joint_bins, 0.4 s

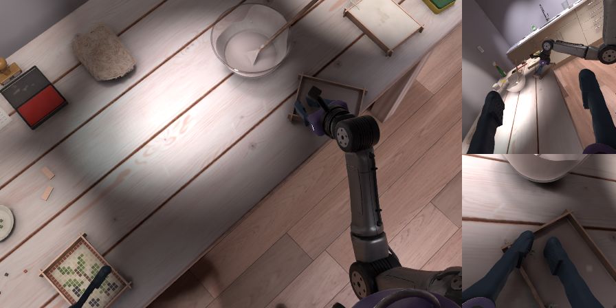R joints 18 -4 26 111 3 -78 162, 558 -419 798, 74 -15 -65, -19 -98 0, 16. L joints 28 23 2 108 110 -88 119, 446 158 1024, -1 -100 -7, -96 3 -30, 100. Torso joints 142. Camera 254 77 1929, 27 -23 -93, -67 -74 -2

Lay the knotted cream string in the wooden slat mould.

136 129 128 135 125 113 129 54 128 128 128 128 128 128 128 255 128
